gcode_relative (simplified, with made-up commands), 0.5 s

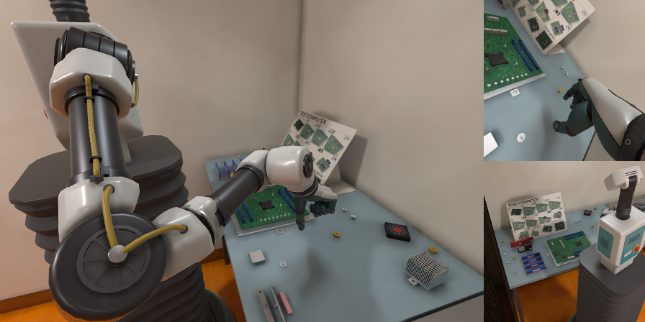R 381 -350 132, 2 0 -100, 98 19 2, 33, tips 15 14 125, 15 80 125, 6 43 74, -10 41 66, -22 39 59. Base. Camera 13 -671 510, 45 80 -41, 86 -51 -6

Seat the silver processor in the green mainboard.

G91 G1 X-90.8 Y49.1 Z-49.2 A0.3 B-0.8 C-19.1 S33.3
